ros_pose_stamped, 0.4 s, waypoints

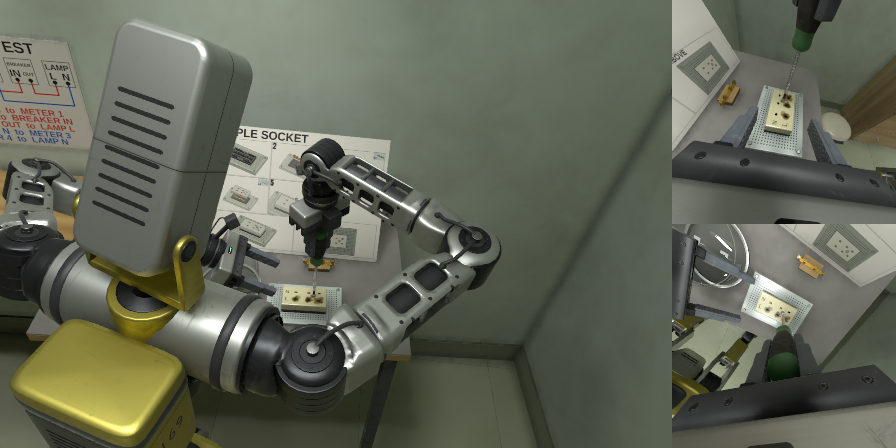R 396 -99 201, 1 -1 -100, 87 -49 1, 29. L 366 -11 99, 30 -83 -47, -94 -34 0, 70. Base. Camera -283 -329 925, 71 21 -68, 35 -93 8
right_pose: {position: {x: 0.3963, y: -0.0992, z: 0.2014}, orientation: {x: 0.863, y: 0.506, z: 0.000, w: 0.007}}
right_gripper: {position: 0.0289}
left_pose: {position: {x: 0.3659, y: -0.0112, z: 0.0988}, orientation: {x: 0.703, y: -0.491, z: 0.421, w: 0.296}}
left_gripper: {position: 0.0701}
base: {forward: 0.0000, left: 0.0000, turn_left: 0.000}

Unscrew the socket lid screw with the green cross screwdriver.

right_pose: {position: {x: 0.3956, y: -0.0974, z: 0.2054}, orientation: {x: 0.995, y: 0.100, z: -0.004, w: 0.007}}
right_gripper: {position: 0.0000}
left_pose: {position: {x: 0.3658, y: -0.0107, z: 0.0987}, orientation: {x: 0.703, y: -0.492, z: 0.420, w: 0.295}}
